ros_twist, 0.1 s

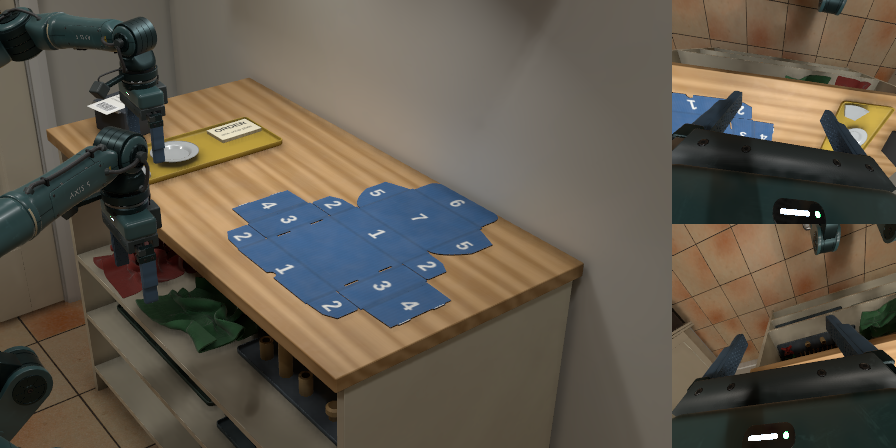R 302 -387 165, 0 0 -100, 0 100 0, 110. L 473 -4 189, 0 0 -100, 0 100 0, 110. Base. Camera -79 -1608 964, 45 74 -50, 86 -52 0

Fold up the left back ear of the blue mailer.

right_twist: {linear: {x: 0.000, y: 0.000, z: 0.000}, angular: {x: 0.00, y: 0.00, z: 0.00}}
right_gripper: {position: 0.110}
left_twist: {linear: {x: 0.000, y: 0.000, z: 0.000}, angular: {x: 0.00, y: 0.00, z: 0.00}}
left_gripper: {position: 0.110}
cmd_vel: {linear: {x: 0.108, y: -0.169}, angular: {z: 0.04}}
